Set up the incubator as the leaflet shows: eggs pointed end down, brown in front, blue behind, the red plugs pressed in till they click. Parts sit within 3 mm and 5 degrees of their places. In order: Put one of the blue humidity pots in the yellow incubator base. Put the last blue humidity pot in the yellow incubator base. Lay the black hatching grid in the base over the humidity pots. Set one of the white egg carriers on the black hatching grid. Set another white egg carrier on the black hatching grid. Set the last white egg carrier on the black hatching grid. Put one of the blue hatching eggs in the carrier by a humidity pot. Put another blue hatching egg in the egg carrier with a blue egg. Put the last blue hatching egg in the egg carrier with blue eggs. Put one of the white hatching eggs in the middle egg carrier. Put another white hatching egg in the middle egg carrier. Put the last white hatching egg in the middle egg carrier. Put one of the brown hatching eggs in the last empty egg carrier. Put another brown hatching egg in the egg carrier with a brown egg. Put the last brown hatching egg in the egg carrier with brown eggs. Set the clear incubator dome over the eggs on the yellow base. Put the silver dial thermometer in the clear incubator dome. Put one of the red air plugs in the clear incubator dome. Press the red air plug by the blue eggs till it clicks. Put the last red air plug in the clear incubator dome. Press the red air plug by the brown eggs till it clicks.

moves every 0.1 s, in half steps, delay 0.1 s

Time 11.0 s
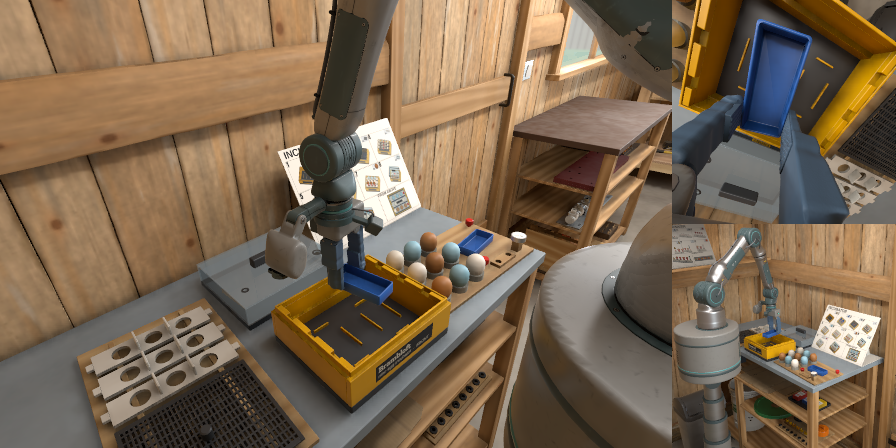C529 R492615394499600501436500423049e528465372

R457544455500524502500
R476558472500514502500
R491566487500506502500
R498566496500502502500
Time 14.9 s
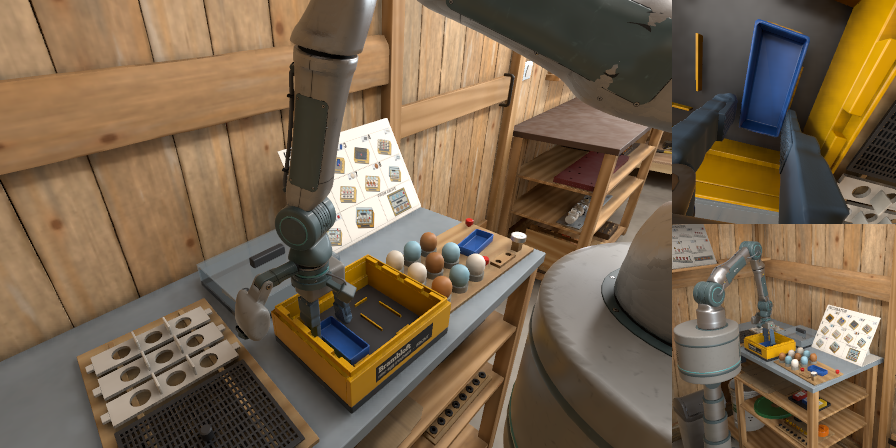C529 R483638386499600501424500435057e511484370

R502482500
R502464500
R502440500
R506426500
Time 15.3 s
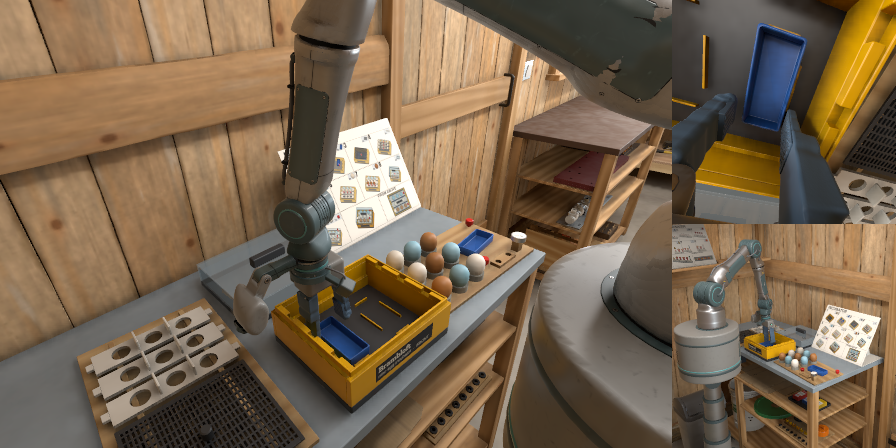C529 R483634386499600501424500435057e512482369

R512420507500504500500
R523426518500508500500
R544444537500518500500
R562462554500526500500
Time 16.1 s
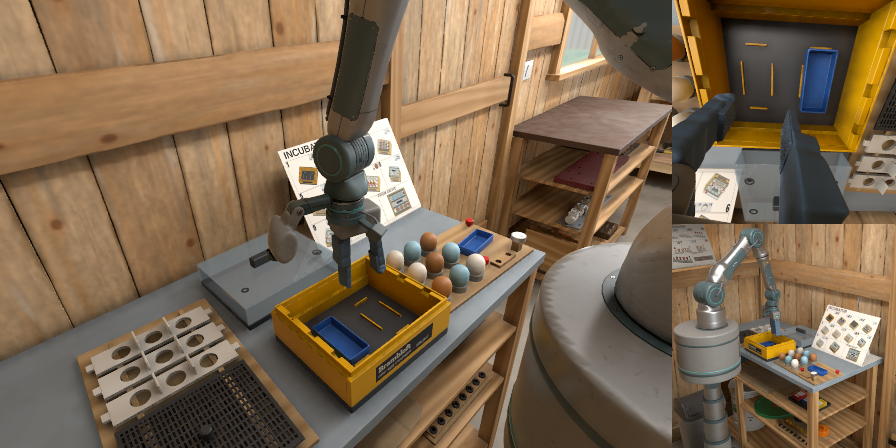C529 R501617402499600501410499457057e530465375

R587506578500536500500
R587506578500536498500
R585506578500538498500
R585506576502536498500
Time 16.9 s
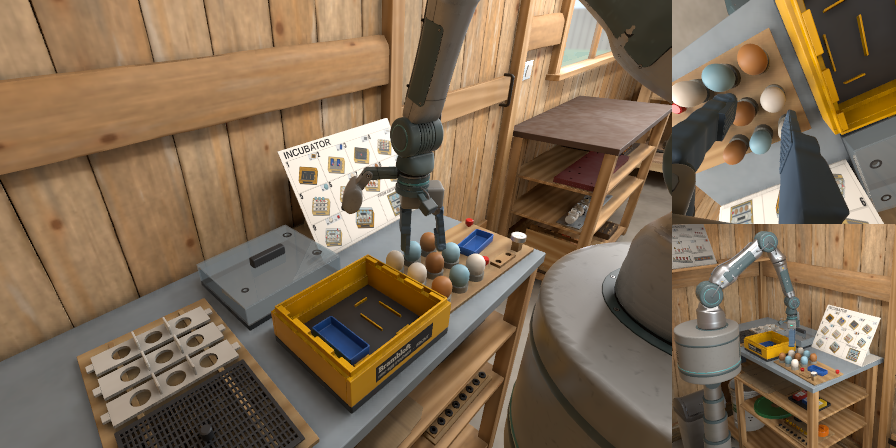C529 R535620433499600501400499507057e552468397

R585506578500536498500
R583506578502536498500
R585506578502536500500
R585506576502536500500
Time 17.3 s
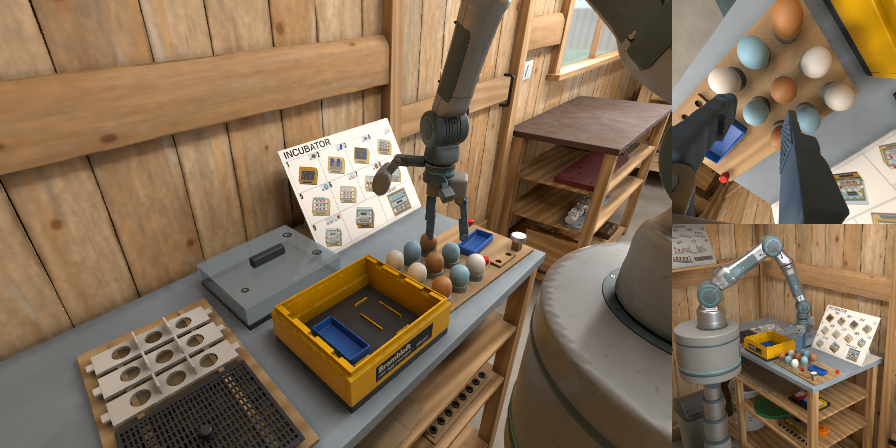C529 R552622449499600500405499532057e565473405

R585506578502536498500
R583508576500538498500
R579512576500536498500
R575520569502532500500
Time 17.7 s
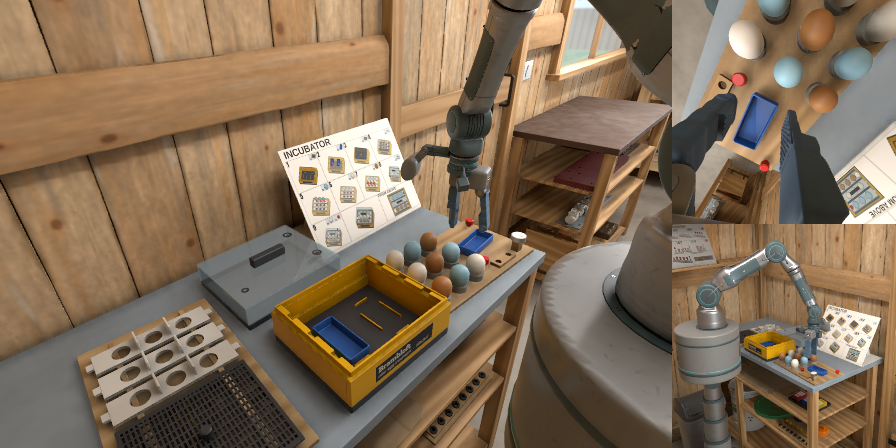C529 R570624465499600500417499555057e577478412

R557538552502524498500
R538550533502516498500
R515548515502508498500
R504532504
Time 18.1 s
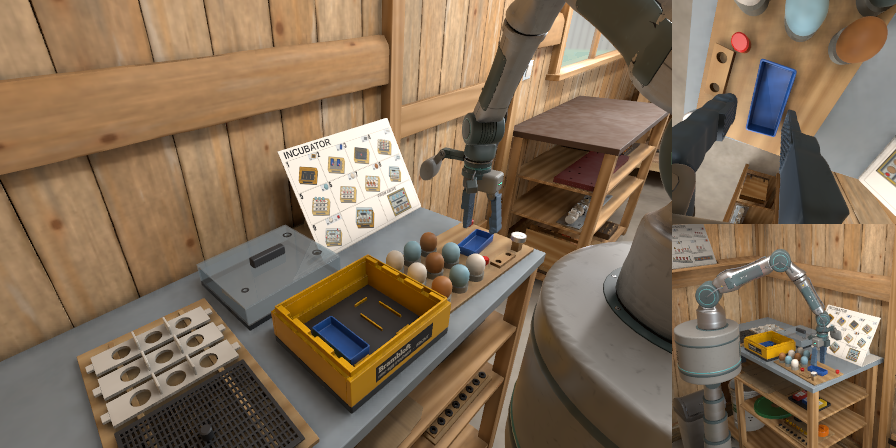C529 R581632475500600500426500568057e584489418

R498514500
hold
hold
hold
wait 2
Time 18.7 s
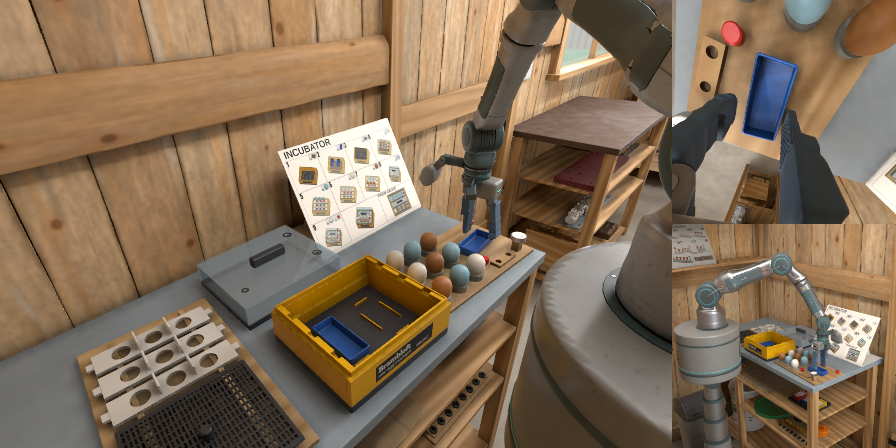C529 R581635475500600501427499568057e585493420

R496498496
hold
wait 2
R498510498
R498524498500502500500
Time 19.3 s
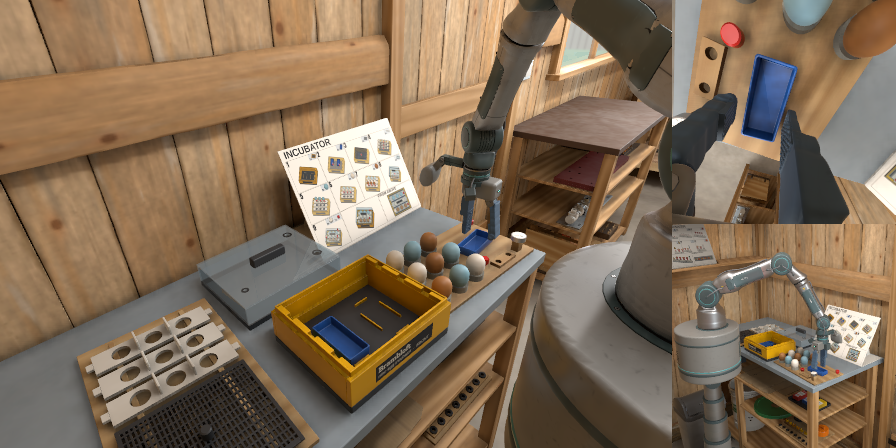C529 R580635475500600501427499568057e584493420

R500528496
R502522494
hold
R502502496
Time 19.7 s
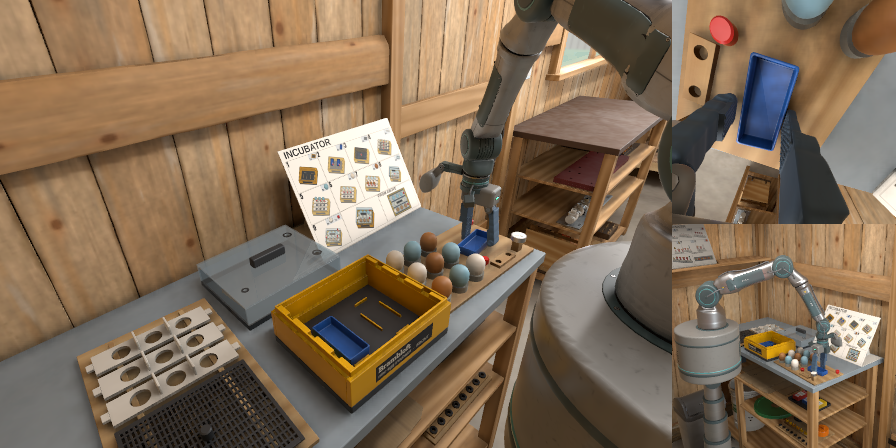C529 R581640475500600501427499569057e584497421

hold
R500498498500500500488
hold
hold
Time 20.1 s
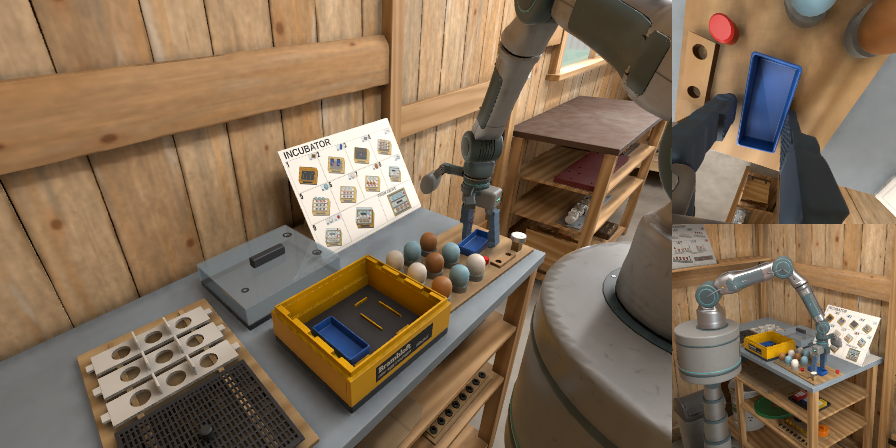C529 R581641475500600501427499568057e585497422

hold
hold
R498496498500500500494
hold
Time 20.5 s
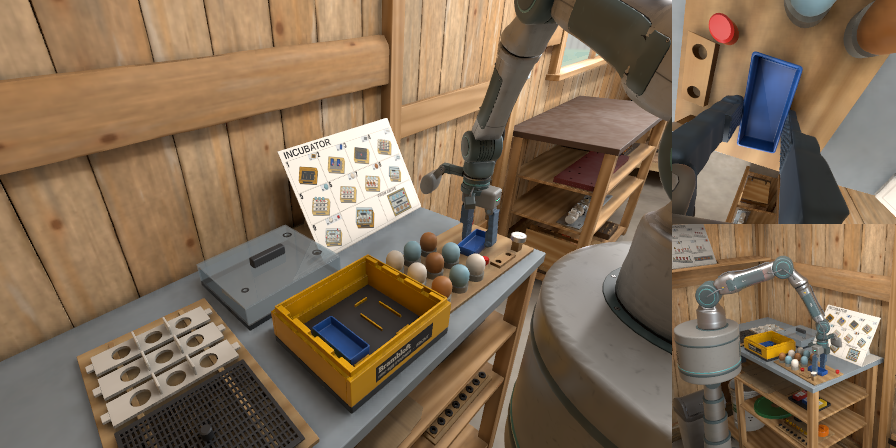C529 R581641475500600501427499569049e585497422

hold
R500482496
R500464496
R496438494500498500500
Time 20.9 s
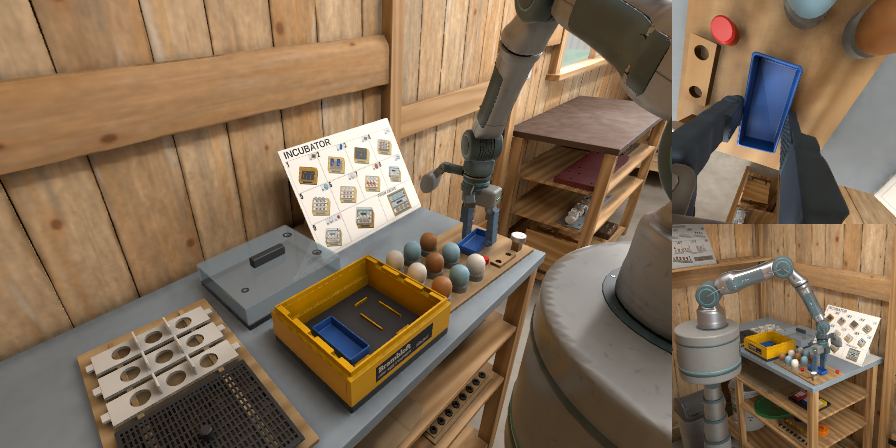C529 R581639475500600501427499568049e585496421

R491422487500494500500
R476420472500486500500
R459434453500476500500
R444454438498468500500
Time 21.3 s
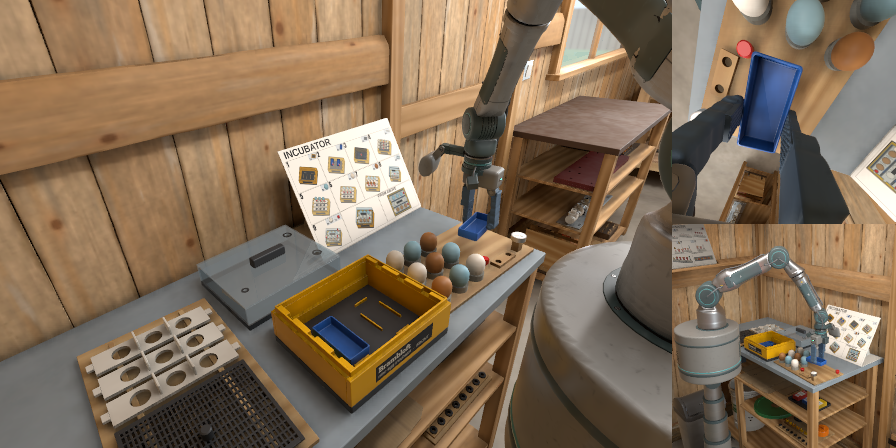C529 R578625471500600501423499564049e584485416

R437470431498464500500
R433482427498462500500
R433488425500460500500
R433488427500460500500
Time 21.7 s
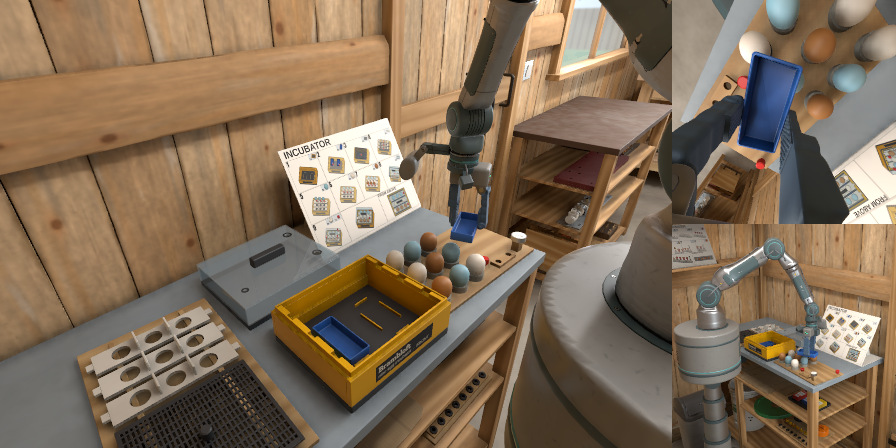C529 R565620458500600501409499542049e576475410

R433488427498460502500
R433488427498460502500
R435488427500460502500
R435488427500462500500
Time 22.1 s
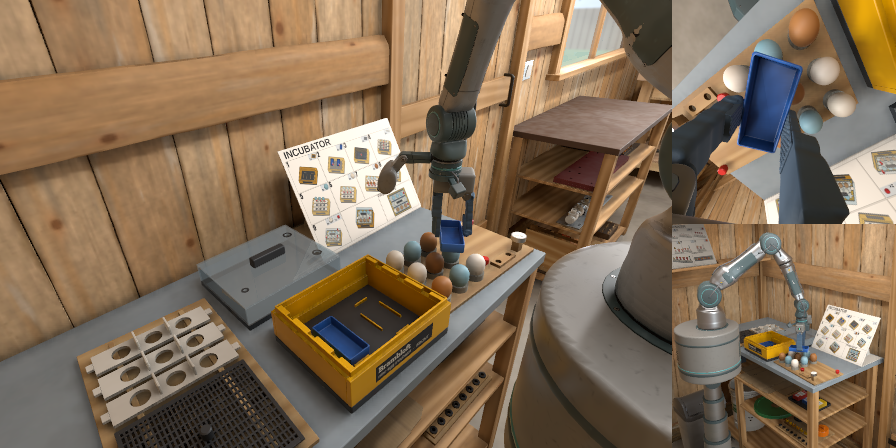C529 R551618444499600501401499515049e567470404

R435488427500462500500
R433490427498462500500
R435490427498460502500
R435488429498460502500
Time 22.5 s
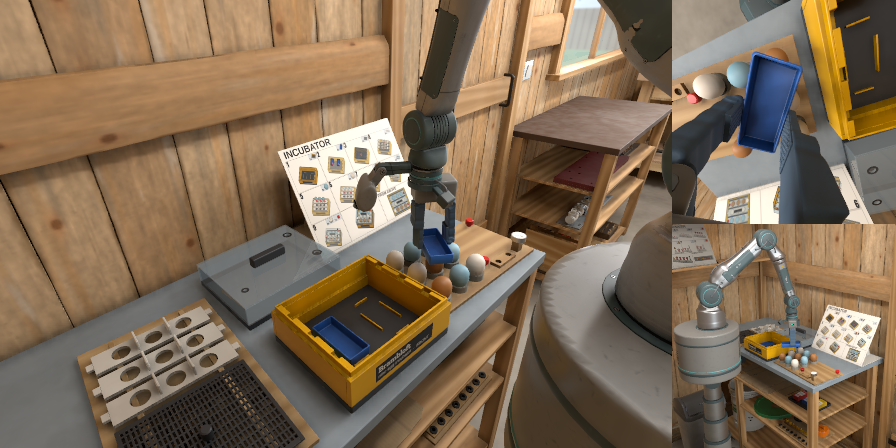C529 R538617430500600501401500488049e557465396

R435488427500460502500
R435490427500462500500
R435490427500462500500
R435490429500460500500
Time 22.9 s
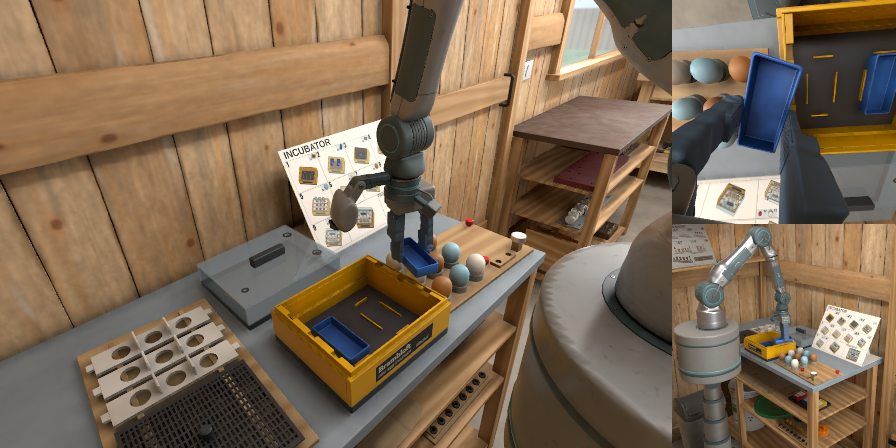C529 R524615416500600501408500462049e547463388

R437494429498460502500
R446514438498466502500
R455534451498474502500
R472554468500482500500
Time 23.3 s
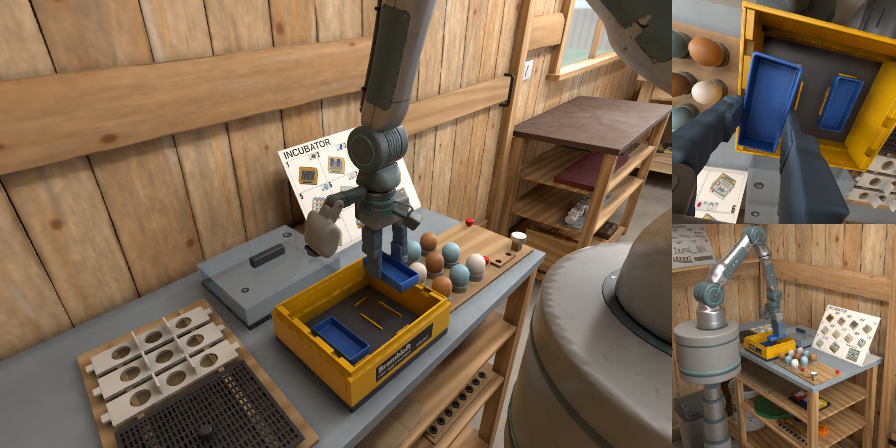C529 R512616403499600501421500439049e538462379

R483562481500490500500
R495566490500496502500
R498562496500498502500
R502548498
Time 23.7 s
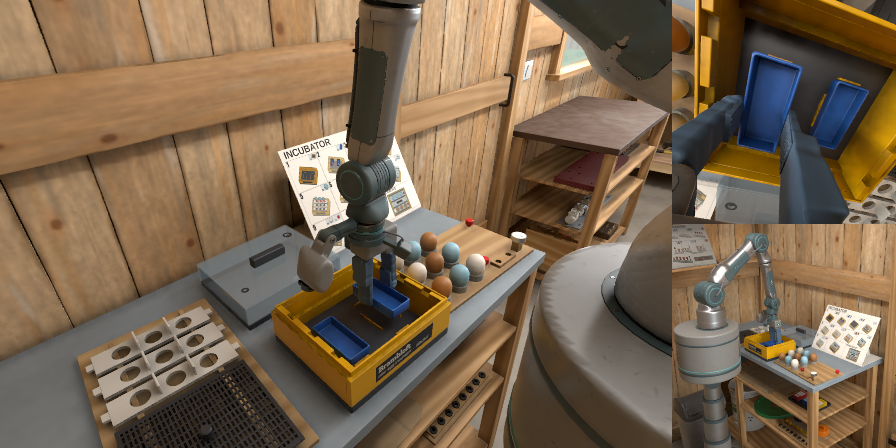C529 R508629400499600500425500434049e529472381

R502532498
R502514500
hold
hold
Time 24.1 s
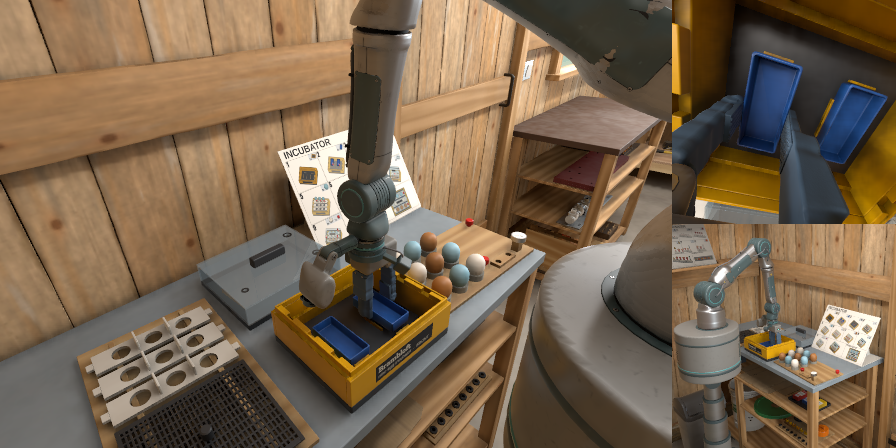C529 R508636399499600500425500434049e525479384

R502496498
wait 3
R506498500
hold
hold
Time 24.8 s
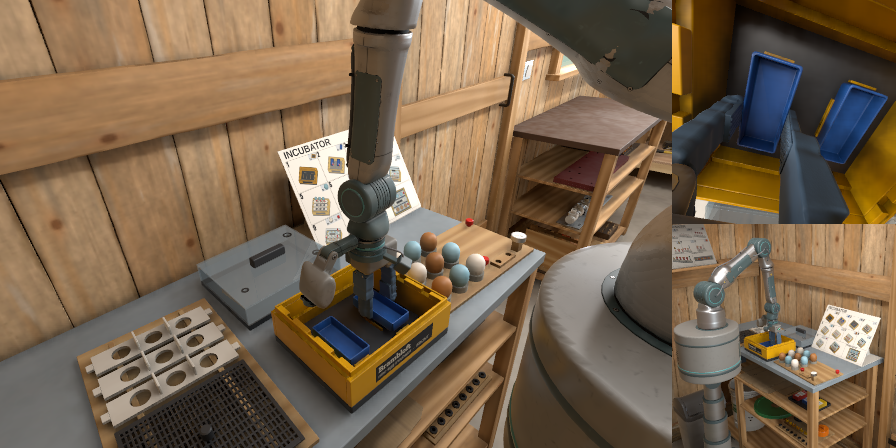C529 R508636400499600500425500434049e525479384

hold
R502498500
R502502500
R502506500
R502510498
R502510498
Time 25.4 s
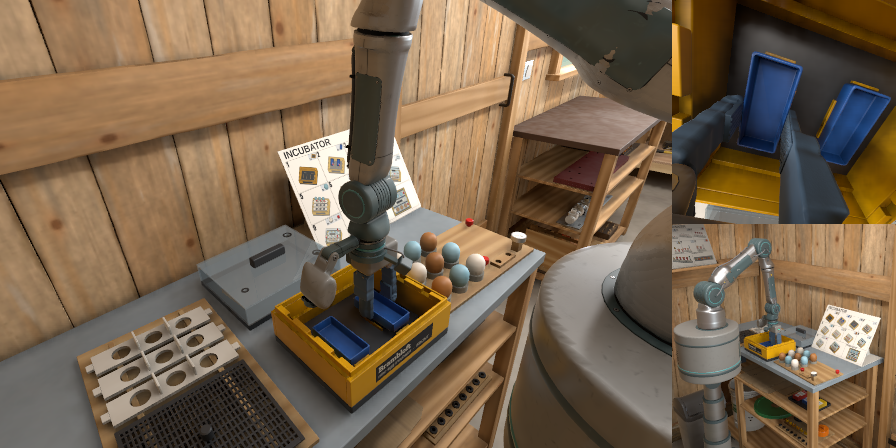C529 R508636400499600500425500434049e525479385

R504508498
hold
R502500500
hold
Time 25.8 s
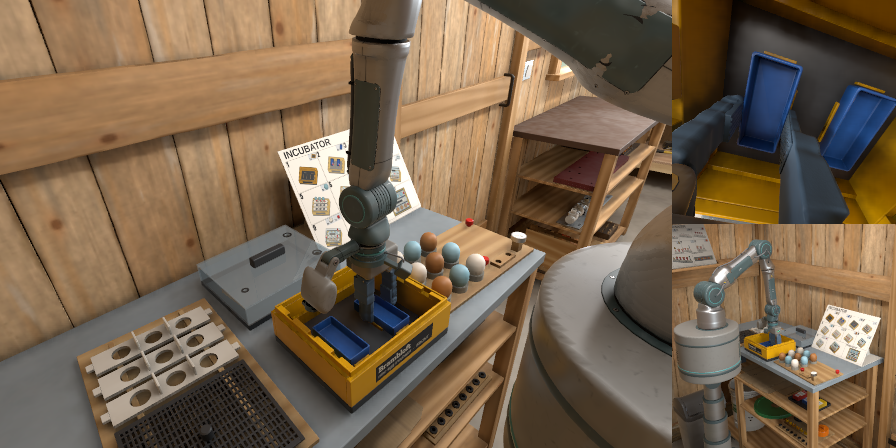C529 R508638400499600500425500434049e525481386

R502498498
hold
R502498498500500500510
R502498498500502500508
hold
R502498500500500500500
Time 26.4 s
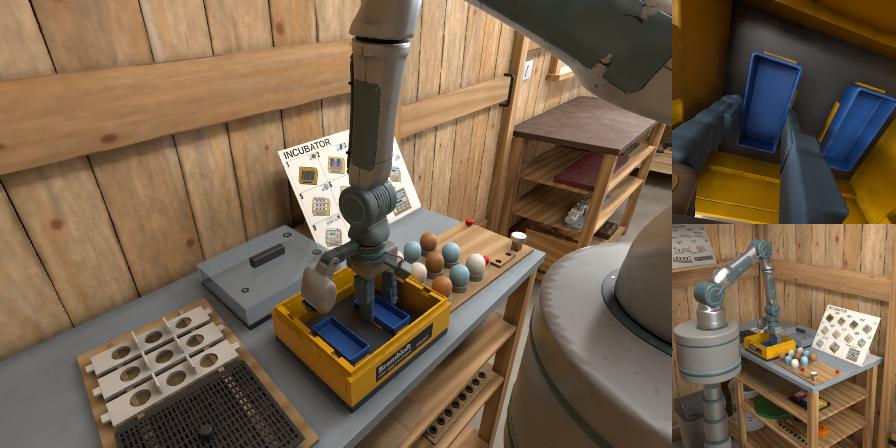C529 R508638400499600500425500434056e524481386

R502498498
R500498498
hold
R500498498
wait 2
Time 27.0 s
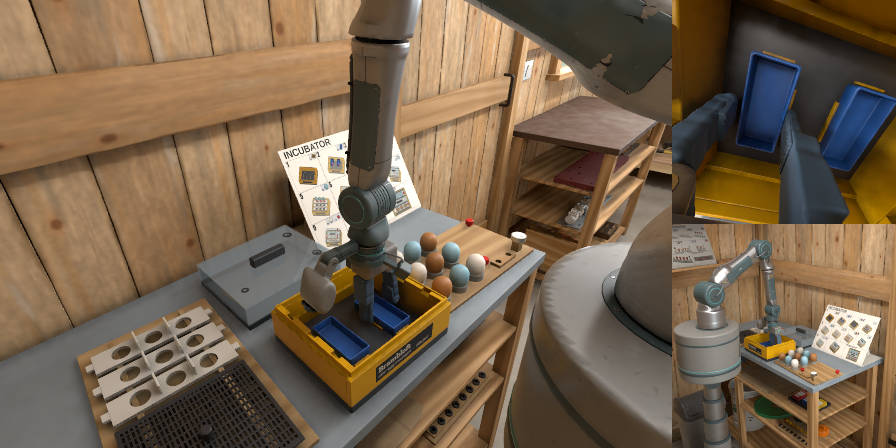C529 R508638400499600500425500434057e524481385

hold
R502482498
R502464498
R500440496
R499428492
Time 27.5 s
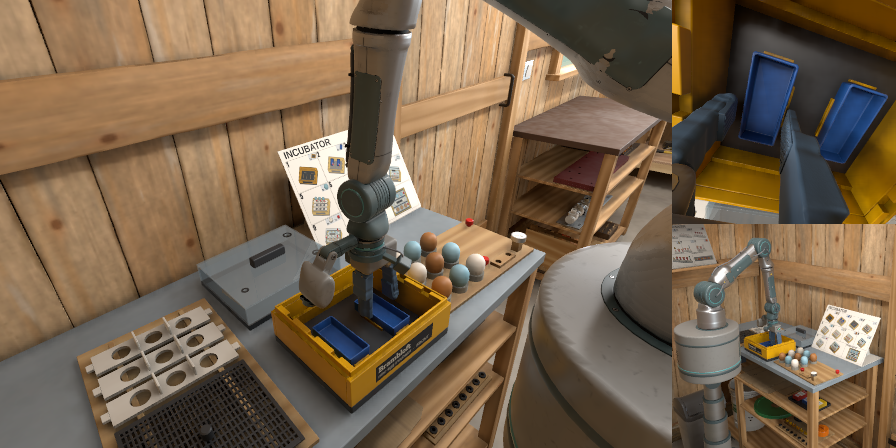C529 R508634399499600500425500434057e525479384

R483426479
R466438464
R444458442
R427474429500502500500
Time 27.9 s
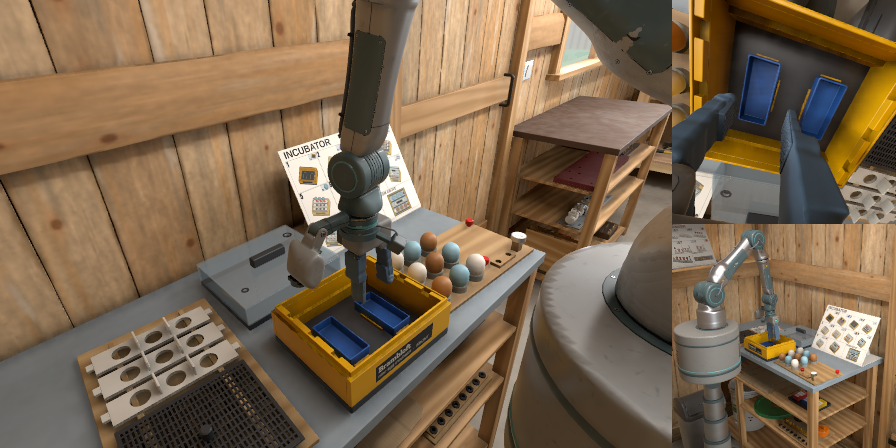C529 R503621394499600501425500434057e528468376

R420488418
R418494418
R420498418
R418498418500502502500
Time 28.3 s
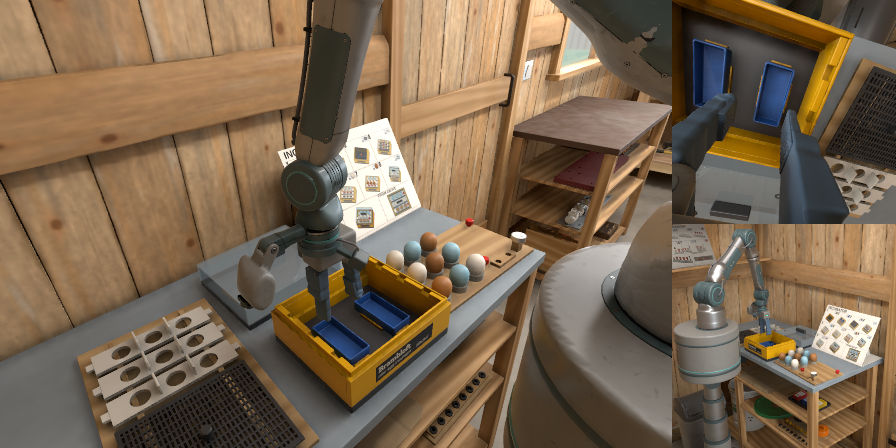C529 R486619379500600501424500435057e521466363

R418498418
R418498418500502502500
R418498418498502502500
R418498418
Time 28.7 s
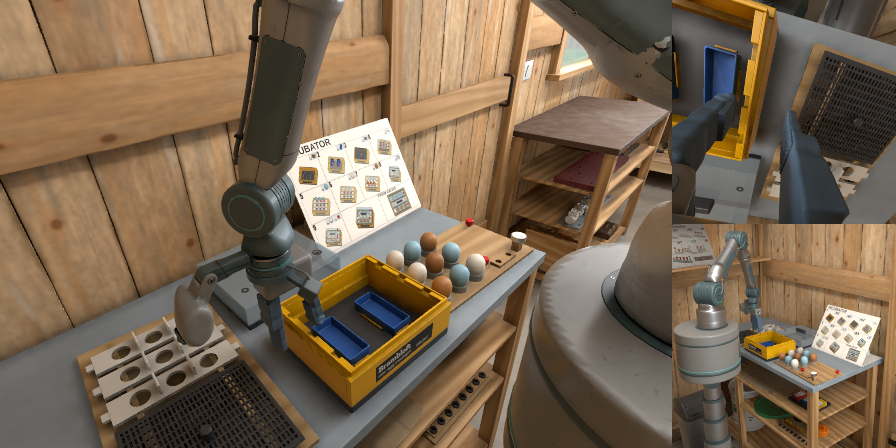C529 R469619363500600501423500436057e513470351

R418496418
R420500418500502502468
R425514425
R434532435
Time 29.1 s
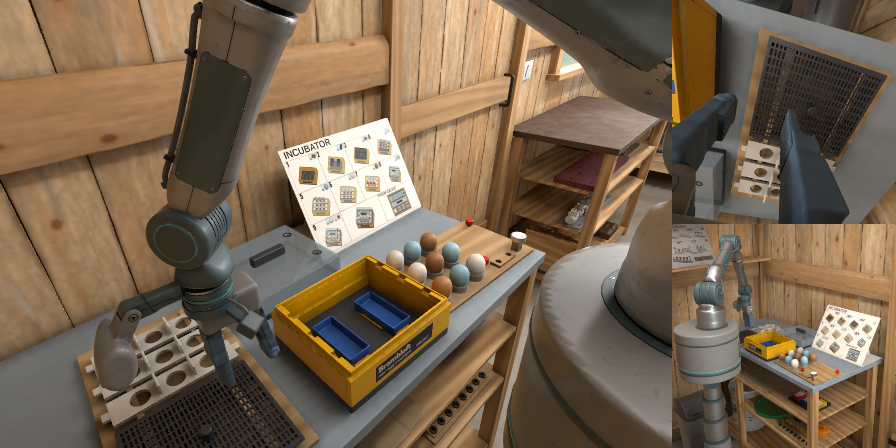C529 R452619346499600501422500437057e506475340

R455550455
R476560474
R493552489
R498536496
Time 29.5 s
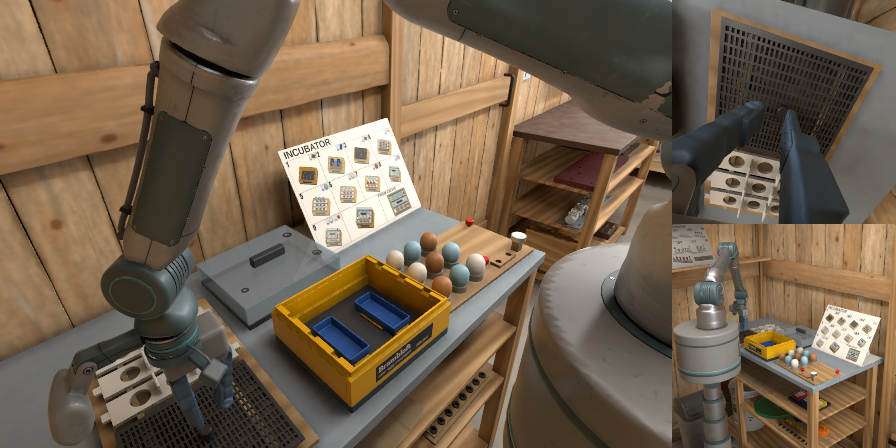C529 R443630338500600501422500437025e499486334

R502516498
hold
hold
hold
R494500498
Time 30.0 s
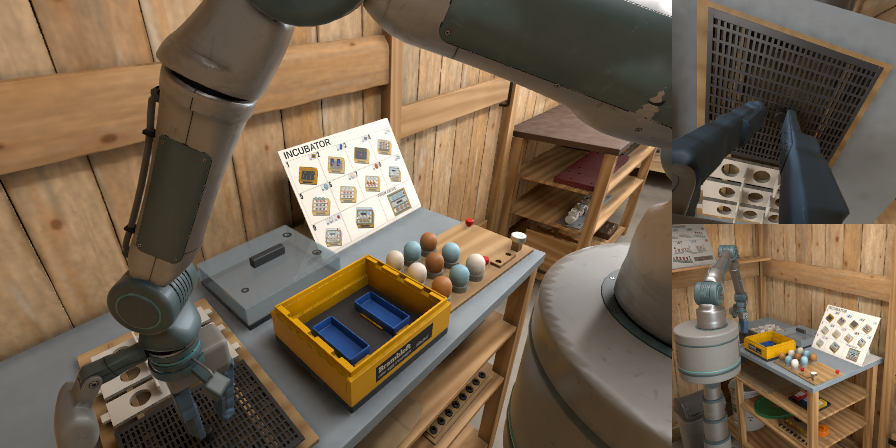C529 R443634338499600500422499437025e497490333

R488506495
R488520495
R496530498
R502528500
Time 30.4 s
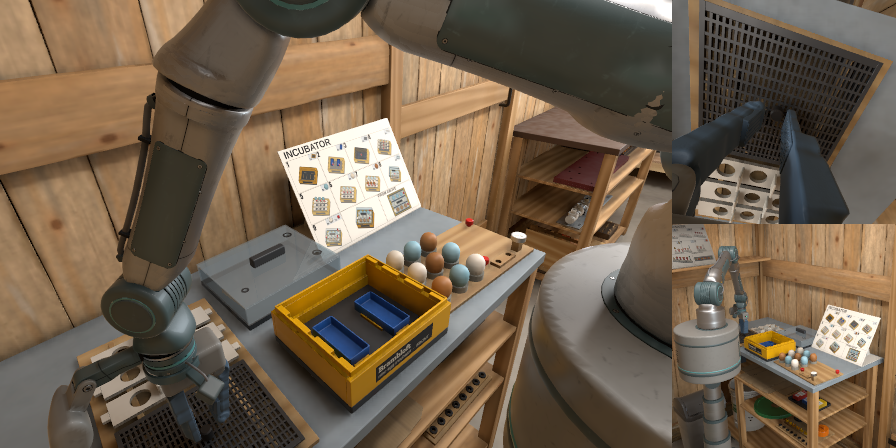C529 R441635337499600500422499437025e496492333

R506516502
hold
hold
hold
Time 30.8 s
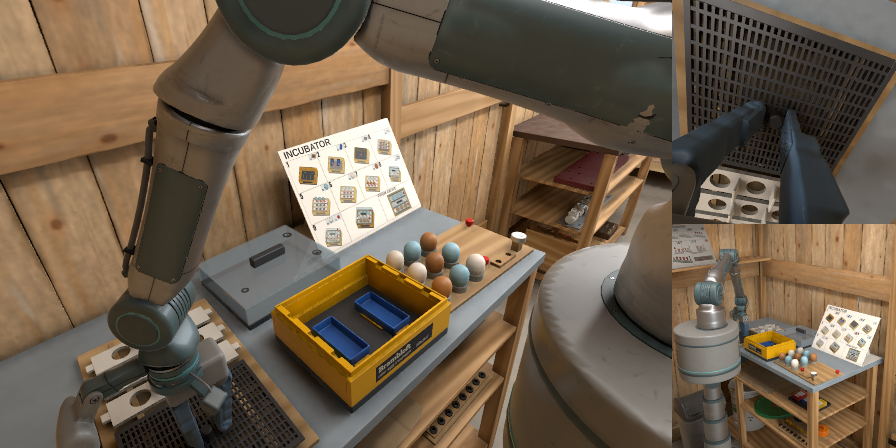C529 R441640338499600500422499437025e495496334

R502498498500500500488
hold
hold
hold
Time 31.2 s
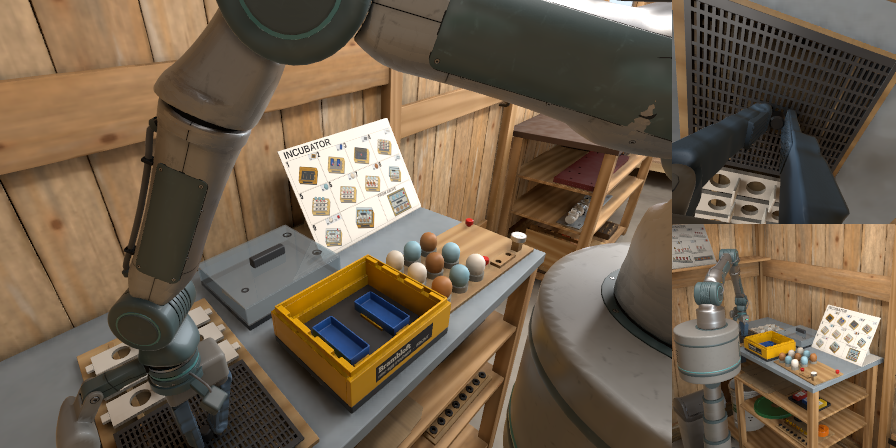C529 R441640338499600500422499437017e495496334

hold
R504498498500500500494
hold
hold
R502498500
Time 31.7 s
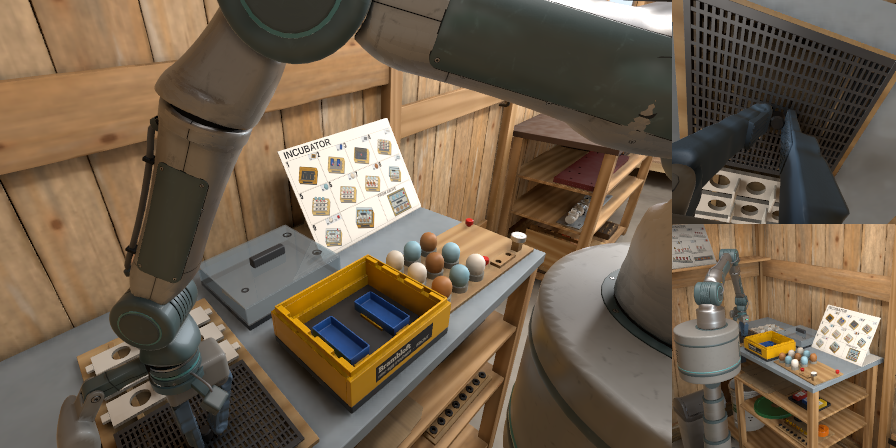C529 R442640338498600500422499437017e495496334

hold
R502488500
R502474500
R504448500
R508426501
R517412511
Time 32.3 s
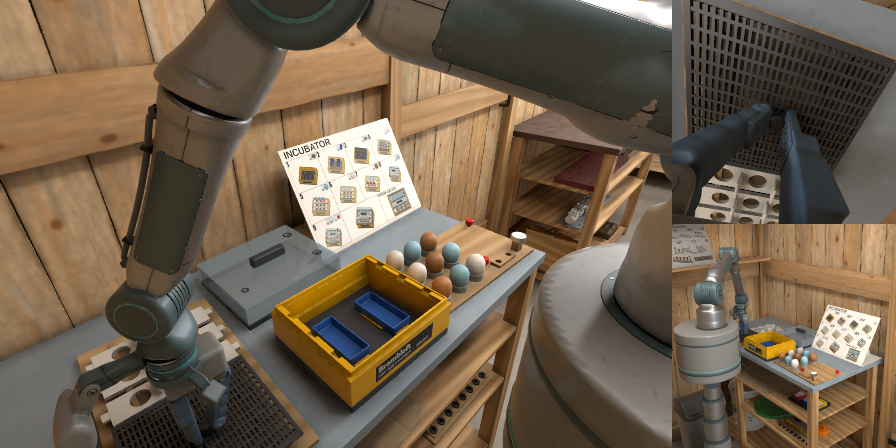C529 R442636338499600500422499437017e496492334

R534418526
R555434546
R574454563500498500500
R585468574
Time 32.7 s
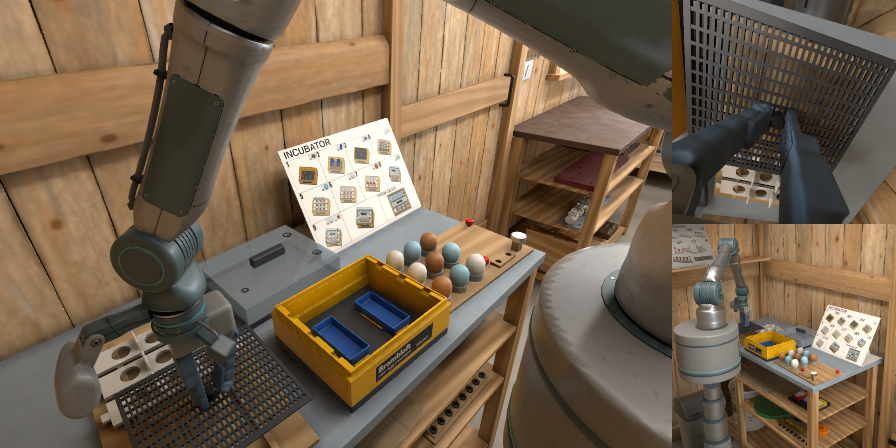C529 R448620343498600500422499437017e504478336

R591476577
R591478577
R591480577500498498500
R589482576
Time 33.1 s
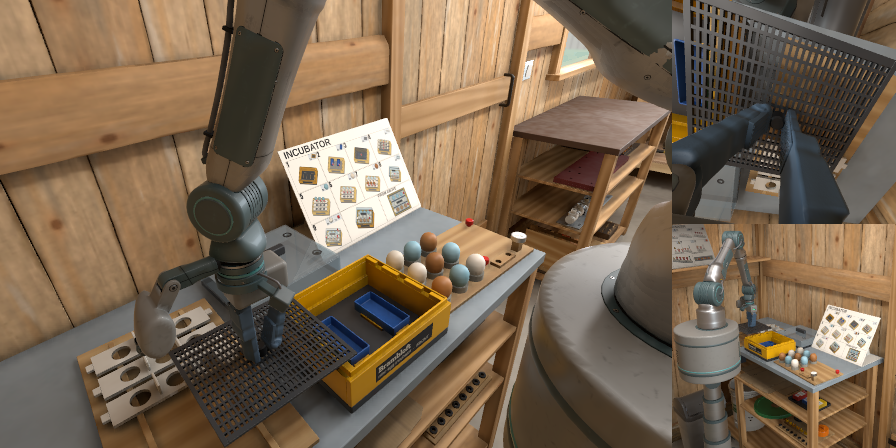C529 R465615358497600500423498437017e512468346

R591482577502498498500
R589480576
R591480577
R587484576500498498500
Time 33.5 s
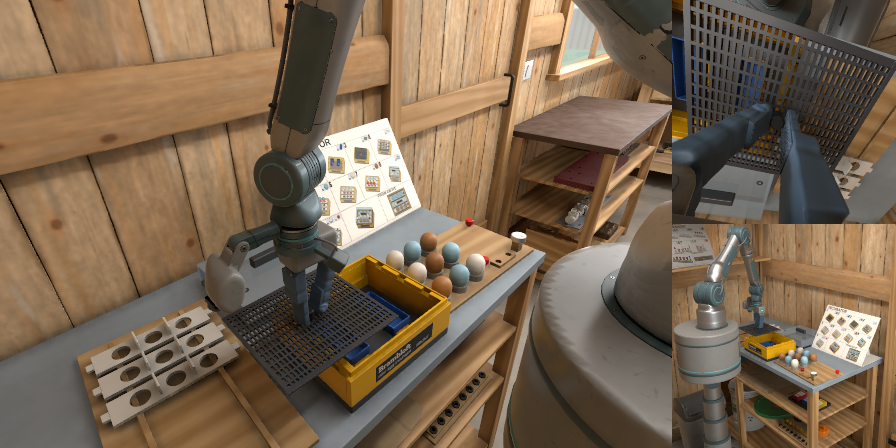C529 R483612373498600500424498435017e522462357

R585492574
R572510561
R551534542
R528546524
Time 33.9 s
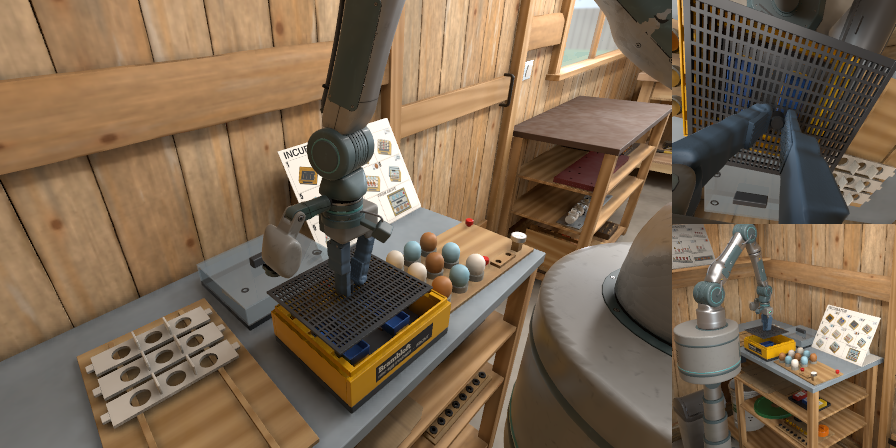C529 R499611388498600500424498435017e531459367

R513540511
R506524502
hold
R502500498
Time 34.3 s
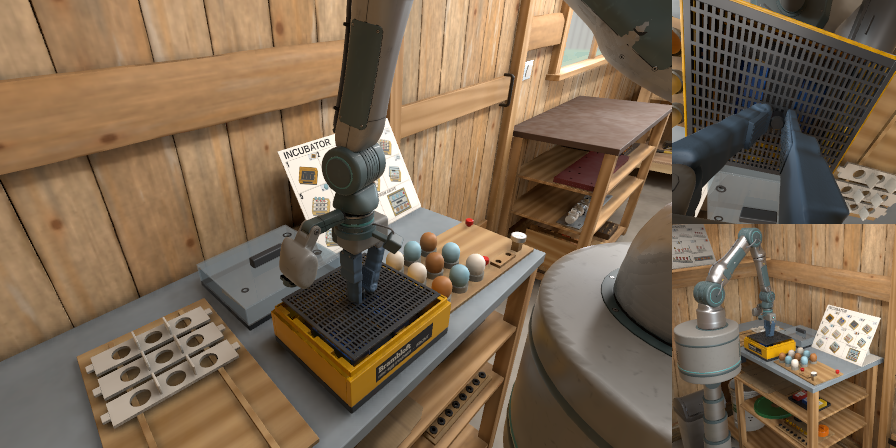C529 R503619391499600500424499435017e528465373

hold
hold
R502500500
R504504500
R504508500502500502500
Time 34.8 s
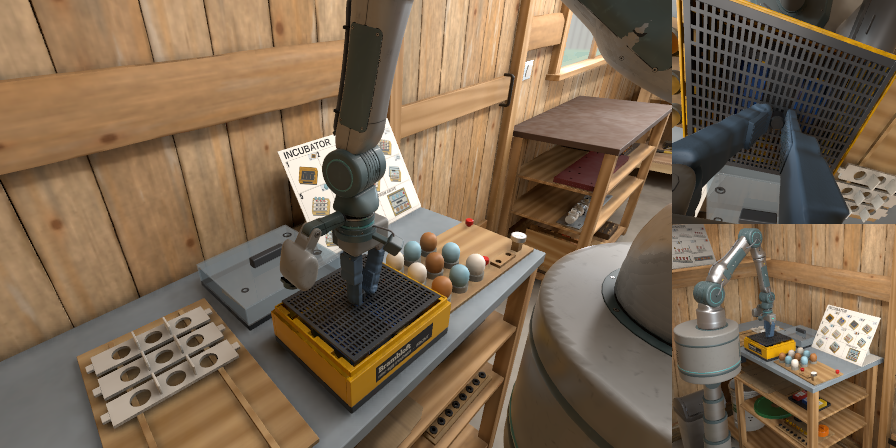C529 R503620391499600500424499435017e528465373

R502512500
R502522498
R502534498
R502540498
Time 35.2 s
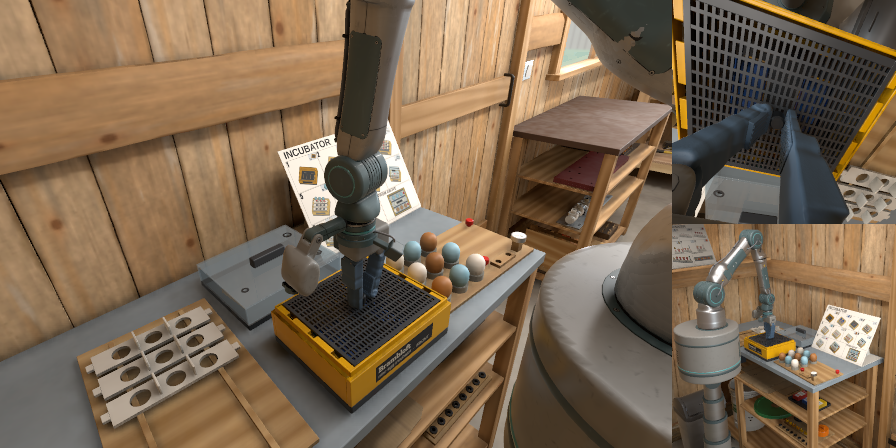C529 R503623391498600501424499435017e526468374

R502538498
R502530500
R504522498
R504510498
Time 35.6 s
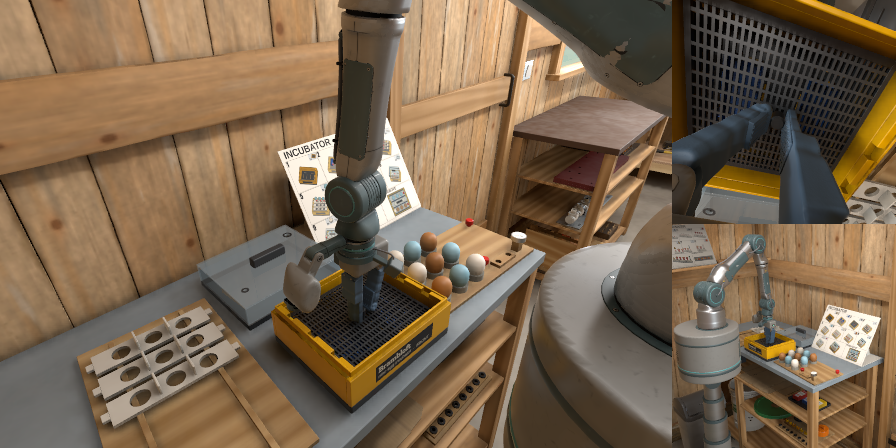C529 R503631391498600501424499435017e522475377

hold
R502498500
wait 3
R502498500500500500510
R502498500500500500508
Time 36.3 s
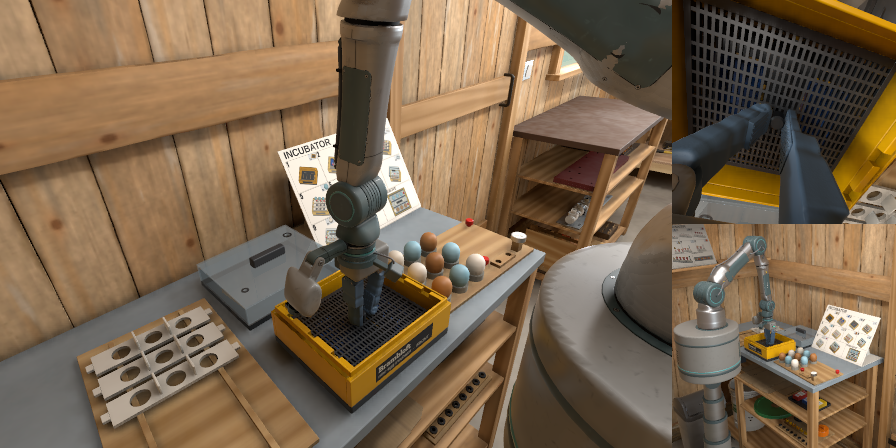C529 R503633391498600501424499435017e522476378

hold
hold
hold
R502498496
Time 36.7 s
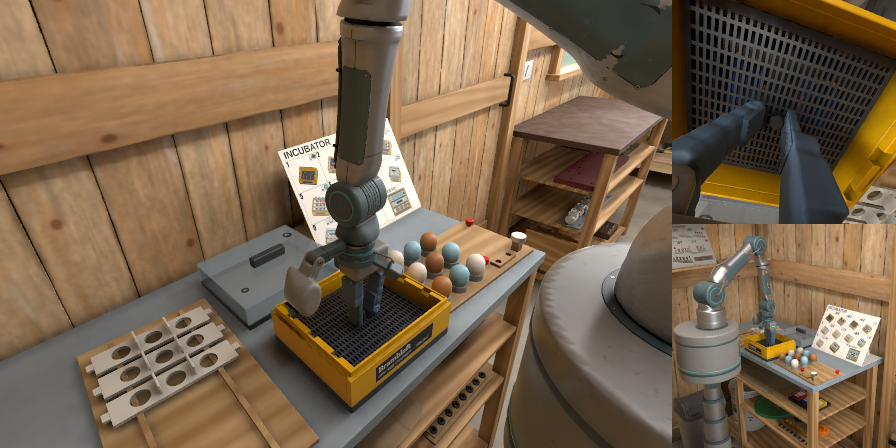C529 R503633391498600500424499435025e522476378

R500498496
hold
hold
hold
